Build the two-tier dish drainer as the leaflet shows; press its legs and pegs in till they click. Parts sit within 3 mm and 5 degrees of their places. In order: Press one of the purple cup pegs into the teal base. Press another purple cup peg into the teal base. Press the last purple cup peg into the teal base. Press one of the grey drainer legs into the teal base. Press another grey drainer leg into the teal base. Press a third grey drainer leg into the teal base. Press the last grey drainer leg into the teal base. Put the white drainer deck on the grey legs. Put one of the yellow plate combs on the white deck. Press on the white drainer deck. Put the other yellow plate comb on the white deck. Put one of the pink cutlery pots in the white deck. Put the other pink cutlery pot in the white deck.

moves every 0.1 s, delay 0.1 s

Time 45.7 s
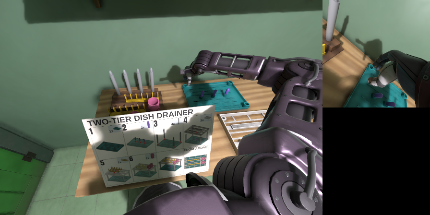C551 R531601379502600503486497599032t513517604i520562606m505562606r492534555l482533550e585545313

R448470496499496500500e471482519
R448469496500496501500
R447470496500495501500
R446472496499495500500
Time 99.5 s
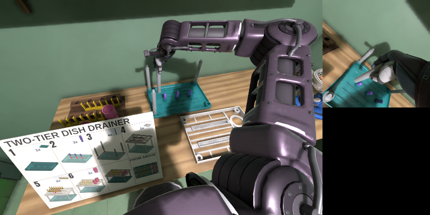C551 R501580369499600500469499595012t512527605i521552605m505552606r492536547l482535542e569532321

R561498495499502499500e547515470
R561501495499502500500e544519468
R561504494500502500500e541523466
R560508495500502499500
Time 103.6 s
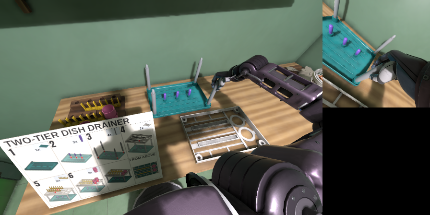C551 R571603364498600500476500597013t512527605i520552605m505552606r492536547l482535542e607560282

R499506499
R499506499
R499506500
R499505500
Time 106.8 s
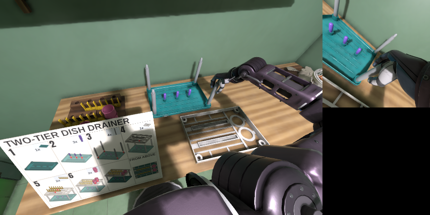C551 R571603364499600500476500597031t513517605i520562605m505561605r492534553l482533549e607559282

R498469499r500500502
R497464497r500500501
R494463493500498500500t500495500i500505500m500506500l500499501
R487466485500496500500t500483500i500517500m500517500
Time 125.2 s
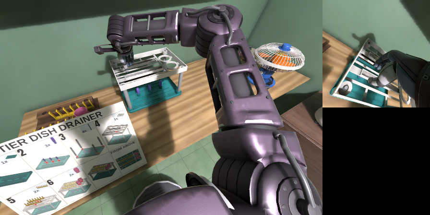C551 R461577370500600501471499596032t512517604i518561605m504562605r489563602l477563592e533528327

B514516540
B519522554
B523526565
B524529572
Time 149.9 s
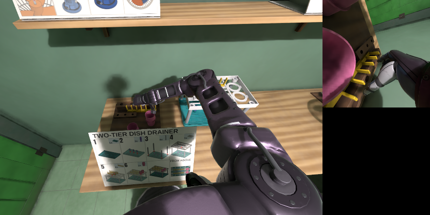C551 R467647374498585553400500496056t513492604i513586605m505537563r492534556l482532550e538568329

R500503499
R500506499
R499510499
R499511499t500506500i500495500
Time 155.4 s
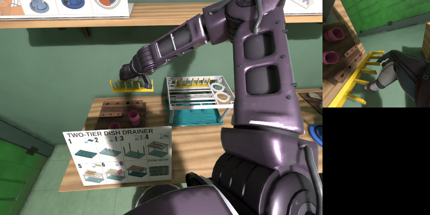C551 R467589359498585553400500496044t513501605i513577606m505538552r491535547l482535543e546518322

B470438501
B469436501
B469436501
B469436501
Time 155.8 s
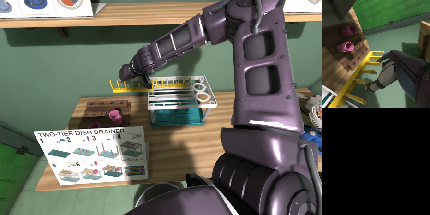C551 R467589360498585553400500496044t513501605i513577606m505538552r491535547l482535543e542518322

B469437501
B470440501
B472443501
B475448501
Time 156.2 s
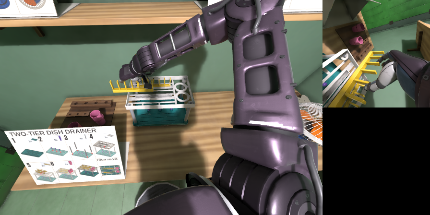C551 R466589359498585553400500496044t513501605i513577606m505538552r491535547l482535543e542518322

B478454500
R497500499 B480459500
B483466500
B487474501
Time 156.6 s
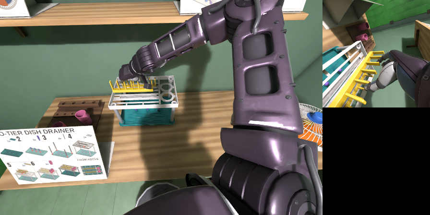C551 R466589359498585553400500496044t513501605i513577606m505538552r491535547l482535543e543518322

B491482501
B496490500
hold
hold
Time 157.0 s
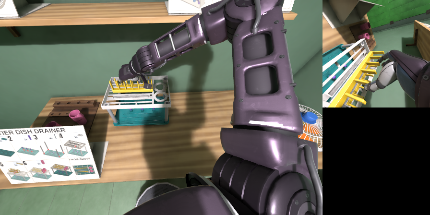C551 R466589359498585553400500496044t513501605i513577606m505538552r491535547l482535543e545518323

hold
hold
hold
hold
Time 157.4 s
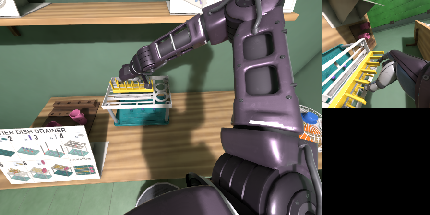C551 R467589359498585553400500496044t513501605i513577606m505538552r491535547l482535543e546518322

hold
hold
R498495499
R498490501
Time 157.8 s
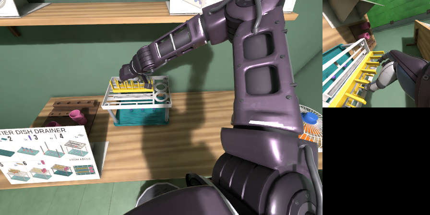C551 R466589359498585553400500496044t513501605i513577606m505538552r491535547l482535543e546517322

R493486505500500501500
R488488510
R484497513500500501500
R484508513500500501500
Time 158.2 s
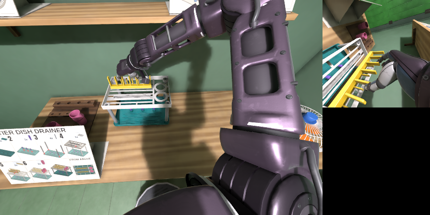C551 R463585363497585553400499496044t513501605i513577606m505538552r491535547l482535543e540513321

R489521508500500502500
R495528503
R501531498501500502500
R503527494501500502500
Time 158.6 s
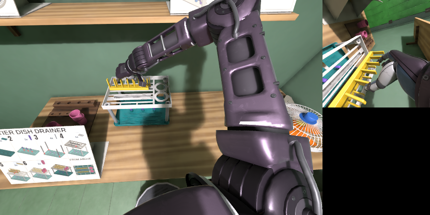C551 R460593366496585553400498496044t513501605i513577606m505538552r491535547l482535543e539520324

R503519494
R502513496500500501500
R500507497
R499504498
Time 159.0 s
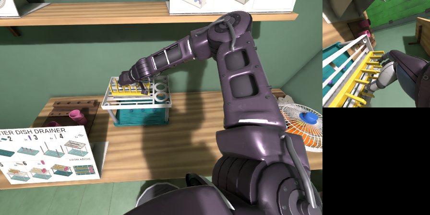C551 R461601365494585553400496496044t513501605i513577606m505538552r491535547l482535543e542531328

R499502498
R500501498
R500500498
hold
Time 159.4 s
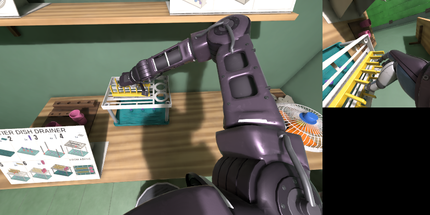C551 R461602364494585553400496496044t513501605i513577606m505538552r491535547l482535543e543532328

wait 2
R499500499501500500500
R498500498502500500500
R498501498502500500500
R499503498
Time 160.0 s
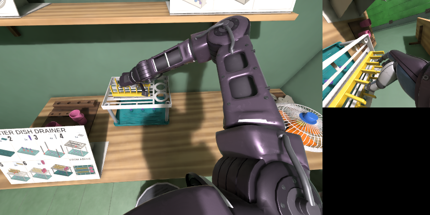C551 R461602364494584554400496496044t513501605i513577606m505538552r491535547l482535543e543534329

R499504499
R499504499
R500504498
R501504498500500499500
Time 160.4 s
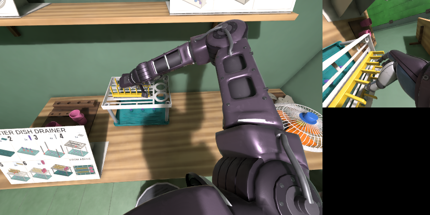C551 R461604365494584555400496496044t513501605i513577606m505538552r491535547l482535543e543536329

R500504498500500498500
R498504499501500496500
R497504498
R498504498500500498500
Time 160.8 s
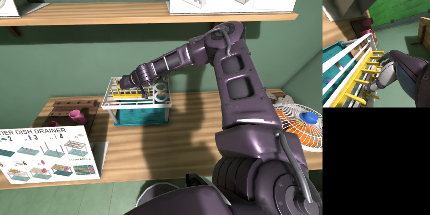C551 R461606364496584555400498496044t513501605i513577606m505538552r491535547l482535543e542535329

R499504498
R500504499
R500503499
R499499498
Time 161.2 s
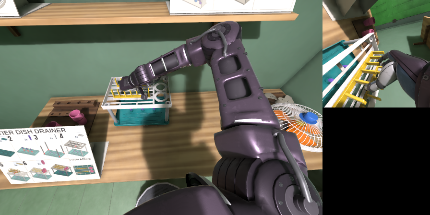C551 R460607364497584555400500496044t512501605i513577605m505538552r491535547l482535543e540536329

R499499499
hold
hold
hold
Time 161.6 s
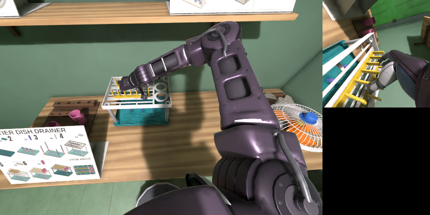C551 R460607364498584555400500496044t512501605i513577605m505538552r491535547l482535543e540536329

hold
Rt501511500i500489500r500501500
Rt501505500i500496500
Rt500499500i500501500r500499500
Rt500497500i500503500r500499500
Rt500495500i500504500
Rt500495500i500506500m500499504r500500502l500500502
Ri500504500m500498506r500499503l500499502
Rm500499507l500498505
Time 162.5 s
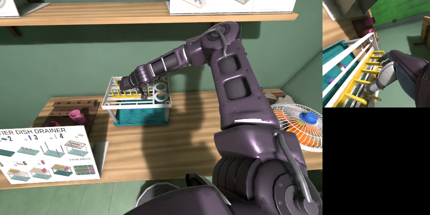C551 R460607364498584555400500496054t512494604i513585605m505537554r491535548l482535544e540536329

R500499498m500500505r500499505l500499503
R500495498m500501504
R500489498t500503500i500497500r500500504l501500503
R499481495t500504501i500496501
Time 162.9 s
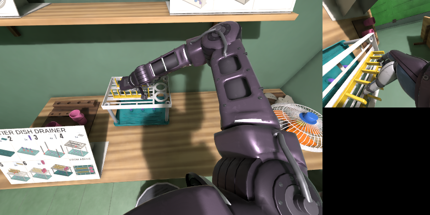C551 R460606364498584555400500496054t512494604i513585605m505537561r491533554l481533547e541534329

R499475490t500502500i500499500m500500501
R499477482t500503500i500498500
R500484475t500500499i500500499
R501497473t500503501i500497501
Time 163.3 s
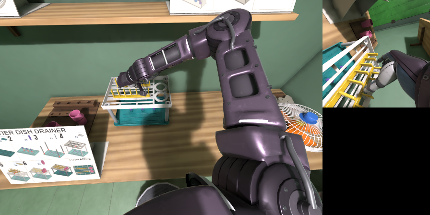C551 R460598360498584555400500496048t513498605i513581606m505537562r491534555l482533550e543529327

R502509476t500499500i500501500
R501515483
R500513491
R499508496
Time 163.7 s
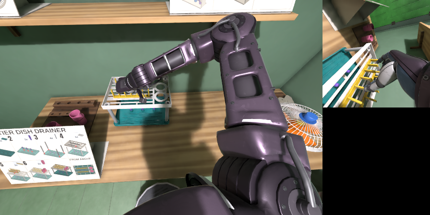C551 R461601352498584555400500496049t513497605i513581606m505537562r491534555l482533550e544533328

hold
hold
hold
B501502500
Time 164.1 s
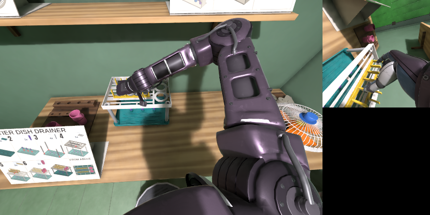C551 R461603352498584555400500496050t513497605i513581606m505537562r491534555l482533550e544534329

B503508500
B506519500
R497500498 B509532500
B512543500
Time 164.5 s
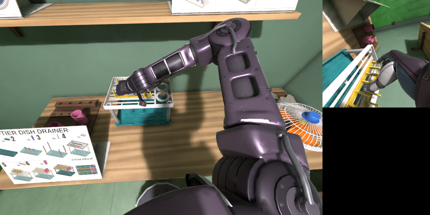C551 R460602352497584555400499496050t513497605i513581606m505537562r491534555l482533550e541534328

B515552500
B517558500
B519563500
B520566500
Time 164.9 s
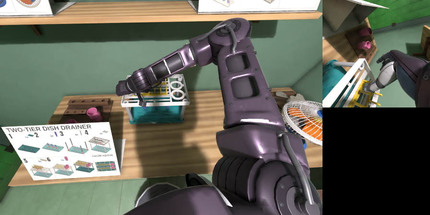C551 R461603352497584555400500496050t513497605i513581606m505537562r491534555l482533550e543534329

B520565500
B519563500
B517558500
B515551500
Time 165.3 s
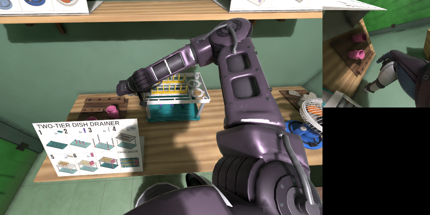C551 R461603352498584555400500496050t513497605i513581606m505537562r491534555l482533550e548534329

B512543500
B509531500
B506520500
hold
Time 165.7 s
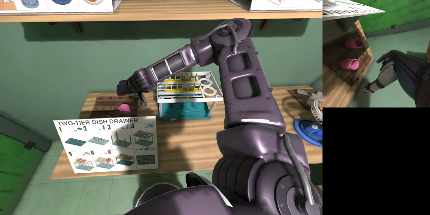C551 R462603352498584555400500496050t513497605i513581606m505537562r491534555l482533550e546534329

hold
hold
hold
hold
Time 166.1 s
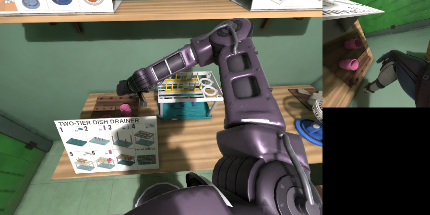C551 R461603352497584555400500496050t513497605i513581606m505537562r491534555l482533550e544534328

hold
hold
hold
hold
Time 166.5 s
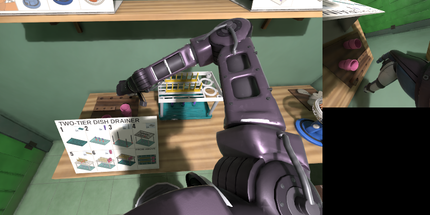C551 R461603352498584555400500496050t513497605i513581606m505537562r491534555l482533550e544534329

Ri500501500m500500501
Rt500498500i502503500m499501511
Rt500495499i505505499m499512529
Rt500494499i505506499m500538539
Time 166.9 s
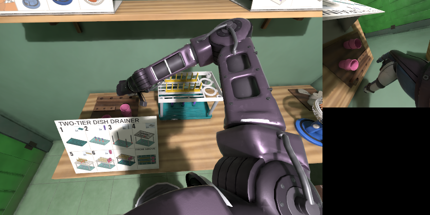C551 R461603352498584555400500496054t513495604i515585605m504538576r491534555l482533550e544534329

Rt500494499i505505499m501545529
Rm501536512
Rm501520502
Rm500510500
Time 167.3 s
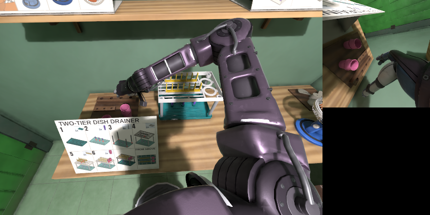C551 R461603352498584555400500496081t513490603i520589604m505582605r491534555l482533550e544534329

hold
Rt500502501i500499501m500499500
R498496499t500508501i500495501m500495500
R496491500500501500500
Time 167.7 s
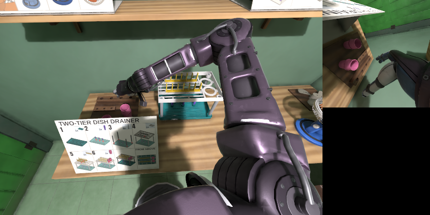C551 R461602352498584555400500496081t512491604i520587605m505586605r491534555l482533550e544534329

R491487505498503501500t500505501i500495501m500495500
R485487511495506501500i500497500
R478494516491509502500
R474504519489512503500
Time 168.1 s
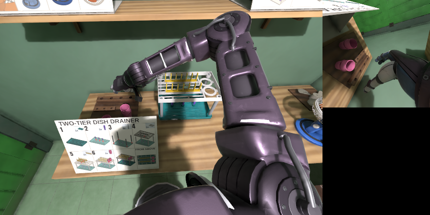C551 R456598356500587549400499503072t513497605i520582605m505582605r491534555l482533550e538530328

R475517518488514504500t500501500i500499500m500498500
R479526515487515504500t500507501i500496501m500495500r500500498l500500499
R485532511486515505500t500501500i500499500m500499500r501500500l500500501
R489535508487515505500t500498499i500501500m500502500r500500501l500500501
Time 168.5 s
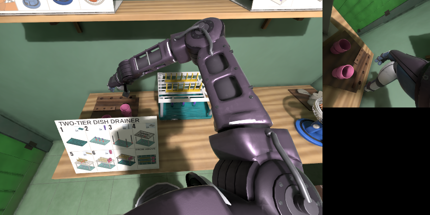C551 R448608362503595532403496523066t513501606i520579606m505579605r492534554l482533549e528537329

R492537505487515504500r500500501l500500501
R494538503487515504500
R496537502487515504500
R498536502488514504500
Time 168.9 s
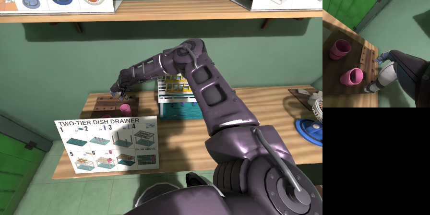C551 R446621363503599516409496540072t512497604i520581606m505581605r492534555l482533550e523545330

R499534501489512503500
R499532501491510503500
R499526500494507502500
R500519499
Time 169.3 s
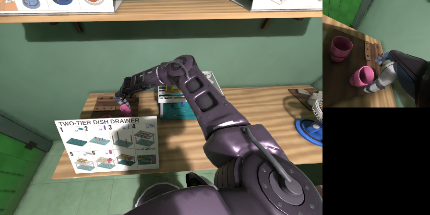C551 R445635364500600500417500555072t512497604i520581606m505581605r492534555l482533550e519558329

R500511499
hold
hold
R500499499500501500500
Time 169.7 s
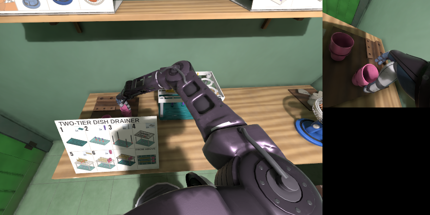C551 R445638364500600500417500556072t512497604i520581606m505581605r492534555l482533550e518561329

hold
hold
R499503498
R499507498
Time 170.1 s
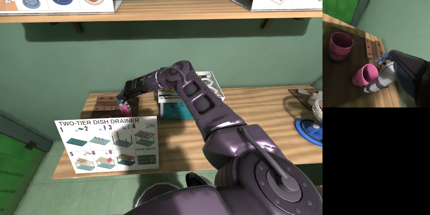C551 R446638364500600500418500557072t512497604i520581606m505581605r492534555l482533550e518561329

R498512498
R498513499t500506500i500496500m500495500
R499511499
R500507499t500505500i500496500m500495500
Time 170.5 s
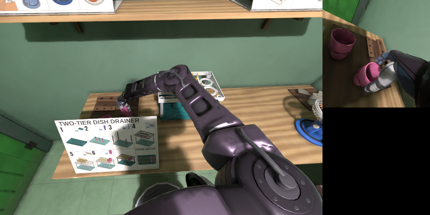C551 R445643364500600500418500557067t513500604i520579606m505579605r492534555l482533550e517564328

R500504499t500505500i500496500m500495500
Rt500505500i500496500m500495500
Rt500505500i500496500m500495500
Rt500505500i500496500m500495500
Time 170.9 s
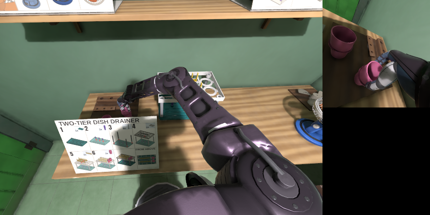C551 R445644364500600500418500557055t513506604i520574606m505573605r492534555l482533550e516565327

Rt500499500i500496500m500499500
R500500498i500496500
Rt500506500i500499500m500498500l500500499
Rt501513500i500498500m500495499r500500498l500500498
Rt501517499i500496500m500493499l501500498
R499496499t501514499i500495500r500500497l501500498
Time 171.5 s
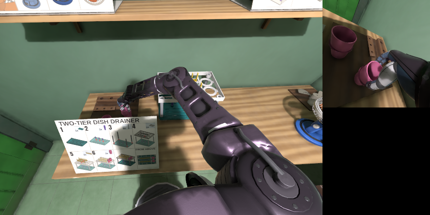C551 R445645364500600500418500557052t513507605i520572606m505571605r492534555l482533549e516565327

R500491499t501514499i499493500m500492499l501501498e500492502
R503483499r500500498e505484504
R509476499r500500498l500500498
R516468499501501500500
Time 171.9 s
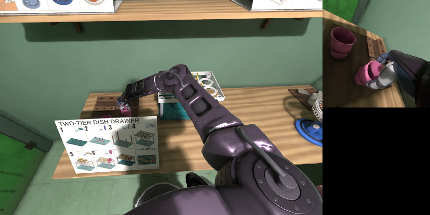C551 R446641364500600500418500557050t513508605i520572606m505571605r492534552l483534547e519560329

R523461499500503500500r500500498l500500498
R529456499500505500500
R533453499500507500500r500500498l500501498
R536451498500508500500
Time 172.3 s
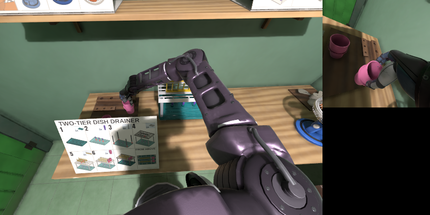C551 R454628364500600500420500560050t513508605i519571606m505571605r492534550l482534545e528551331

R537452496499510500500
R538452495499511499500t500514499r500501499l500501499
R538454495499511499500
R540455494500510499500
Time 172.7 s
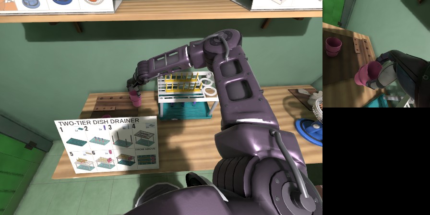C551 R468609364499600500428499569050t513508605i519571606m505571605r492534548l482535543e545539329

R541456494500511500500e541477484
R542458493500511500500r499501499e543484482
R544460494499511499500e543492481
R547461494499511499500
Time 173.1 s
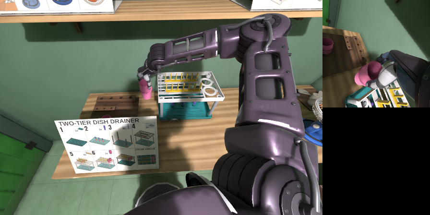C551 R484593362499600501439499579050t513508605i519571606m505571605r492535548l482535543e561530324

R548463494499511499500
R549466495499510499500
R552469496499511499500
R554474498500511499500
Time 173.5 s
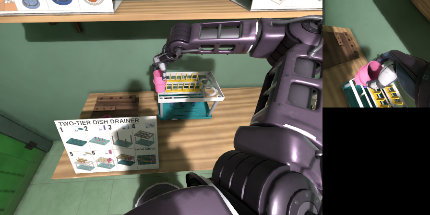C551 R503578360499600500451499587050t513508605i519571606m505571605r491535547l482535543e577529315

R556480500500511499500
R557485502500511499500
R559490505499511500500
R559496508499511499500
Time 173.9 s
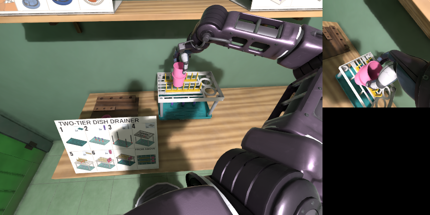C551 R524570361499600501464499593050t513508605i519571606m505571605r491535547l482535543e591536305

R559502511499511499500
R557507514500511499500
R556512518500511499500
R551517523500511499500
